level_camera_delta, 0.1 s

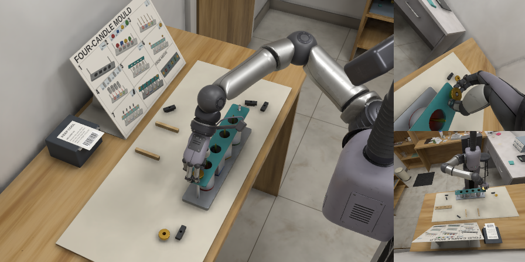R 5 940 749, 1 100 2, -45 2 -89, 22, tips 12 23 104, 20 57 105, 4 57 104, -8 34 52. Base. Camera 1063, 0 72 69, 100 0 0

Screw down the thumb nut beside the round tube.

R500499498499557501485t503523492i499488497m500487495r500500498 B500500500
